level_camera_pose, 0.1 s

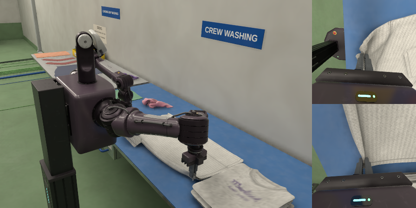R 186 771 1001, 0 100 -1, 83 1 55, 6. L -156 738 1366, 0 100 0, 83 0 55, 3. Base. Camera 1629, 1 39 92, 100 -2 0
R546693500500600499583501555006 L461684592500600500583500555003 B500500500

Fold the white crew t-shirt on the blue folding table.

R548690501500600499583501555001 L464679594500600500583500555001
